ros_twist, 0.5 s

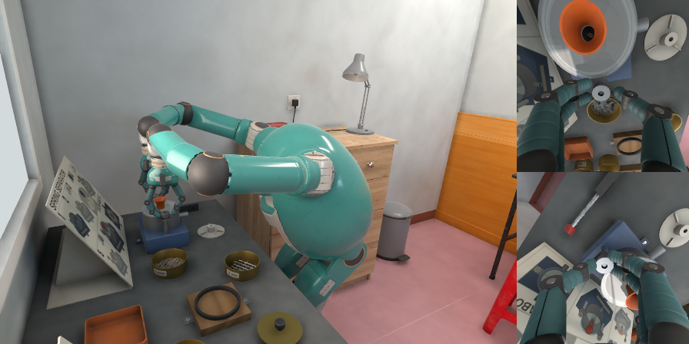R 511 -97 907, 0 0 -100, -84 54 1, 15, tips 0 -16 144, 12 15 145, -12 17 146. L 484 54 909, 0 0 -100, -100 10 0, 31, tips 0 24 145, 12 -23 146, -12 -23 146. Base. Camera 500 985 1348, -30 -90 -33, -95 31 2

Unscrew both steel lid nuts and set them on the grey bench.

right_twist: {linear: {x: -0.001, y: 0.004, z: 0.001}, angular: {x: 0.00, y: 0.00, z: 2.04}}
right_gripper: {position: 0.001}
right_thumb: {thumb_x: 0.000, thumb_y: 0.000, thumb_z: 0.000}
right_index: {index_x: 0.000, index_y: 0.000, index_z: 0.000}
right_middle: {middle_x: 0.000, middle_y: 0.000, middle_z: 0.000}
left_twist: {linear: {x: 0.002, y: 0.002, z: 0.000}, angular: {x: 0.00, y: 0.01, z: -1.47}}
left_gripper: {position: 0.030}
left_thumb: {thumb_x: 0.000, thumb_y: 0.000, thumb_z: 0.000}
left_index: {index_x: 0.000, index_y: 0.000, index_z: 0.000}
left_middle: {middle_x: 0.000, middle_y: 0.000, middle_z: 0.000}
cmd_vel: {linear: {x: 0.000, y: 0.000}, angular: {z: 0.000}}
